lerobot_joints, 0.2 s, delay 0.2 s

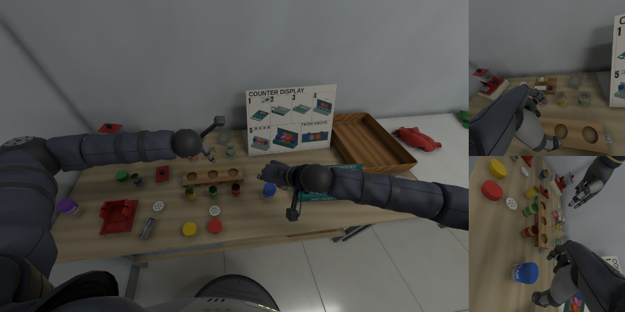R joints 69 45 -95 119 36 -48 14, 480 -74 114, 36 -14 -92, 35 94 0, 47, tips 15 5 125, 15 89 125, 6 44 74, -10 40 66, -21 39 59. L joints 72 48 -87 120 33 -87 124, 536 174 176, 23 -28 -93, -75 -67 2, 47, tips 15 -4 124, 15 -89 125, 6 -43 74, -10 -40 66, -22 -39 59. Torso joints 749. Base. Camera 126 11 657, 64 10 -76, 15 -99 0
{"right_j1.pos": 69.1, "right_j2.pos": 44.6, "right_j3.pos": -95.1, "right_j4.pos": 119.4, "right_j5.pos": 35.8, "right_j6.pos": -48.1, "right_j7.pos": 14.4, "right_grip.pos": 49, "right_thumb_x.pos": 15.2, "right_thumb_y.pos": 4.6, "right_thumb_z.pos": 124.6, "right_index_x.pos": 15.2, "right_index_y.pos": 89.1, "right_index_z.pos": 125.5, "right_middle_x.pos": 6.5, "right_middle_y.pos": 43.7, "right_middle_z.pos": 74.1, "right_ring_x.pos": -9.9, "right_ring_y.pos": 40.1, "right_ring_z.pos": 65.8, "right_little_x.pos": -21.5, "right_little_y.pos": 39.3, "right_little_z.pos": 59.1, "left_j1.pos": 71.8, "left_j2.pos": 48.2, "left_j3.pos": -87.2, "left_j4.pos": 120.5, "left_j5.pos": 33.2, "left_j6.pos": -86.6, "left_j7.pos": 123.8, "left_grip.pos": 49, "left_thumb_x.pos": 14.9, "left_thumb_y.pos": -4.4, "left_thumb_z.pos": 124.2, "left_index_x.pos": 15.4, "left_index_y.pos": -88.9, "left_index_z.pos": 125.1, "left_middle_x.pos": 6.3, "left_middle_y.pos": -43.4, "left_middle_z.pos": 74.1, "left_ring_x.pos": -9.7, "left_ring_y.pos": -40.3, "left_ring_z.pos": 65.9, "left_little_x.pos": -21.6, "left_little_y.pos": -38.8, "left_little_z.pos": 59.3, "t1.pos": 748.8, "forward.pos": 0.0, "left.pos": 0.0, "turn_left.pos": 0.0}

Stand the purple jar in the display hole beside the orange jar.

{"right_j1.pos": 64.5, "right_j2.pos": 43.4, "right_j3.pos": -95.6, "right_j4.pos": 116.1, "right_j5.pos": 30.8, "right_j6.pos": -45.6, "right_j7.pos": 15.0, "right_grip.pos": 41, "right_thumb_x.pos": 15.3, "right_thumb_y.pos": 10.7, "right_thumb_z.pos": 124.6, "right_index_x.pos": 15.2, "right_index_y.pos": 83.4, "right_index_z.pos": 125.5, "right_middle_x.pos": 6.5, "right_middle_y.pos": 43.0, "right_middle_z.pos": 74.1, "right_ring_x.pos": -10.2, "right_ring_y.pos": 40.0, "right_ring_z.pos": 65.4, "right_little_x.pos": -20.7, "right_little_y.pos": 39.3, "right_little_z.pos": 58.4, "left_j1.pos": 71.8, "left_j2.pos": 48.2, "left_j3.pos": -87.2, "left_j4.pos": 120.5, "left_j5.pos": 33.2, "left_j6.pos": -86.6, "left_j7.pos": 123.8, "left_grip.pos": 49, "left_thumb_x.pos": 15.1, "left_thumb_y.pos": -4.1, "left_thumb_z.pos": 124.1, "left_index_x.pos": 15.4, "left_index_y.pos": -89.1, "left_index_z.pos": 125.1, "left_middle_x.pos": 6.3, "left_middle_y.pos": -43.4, "left_middle_z.pos": 74.2, "left_ring_x.pos": -9.7, "left_ring_y.pos": -40.2, "left_ring_z.pos": 65.5, "left_little_x.pos": -21.5, "left_little_y.pos": -38.8, "left_little_z.pos": 59.3, "t1.pos": 748.8, "forward.pos": 0.0, "left.pos": 0.0, "turn_left.pos": 0.0}
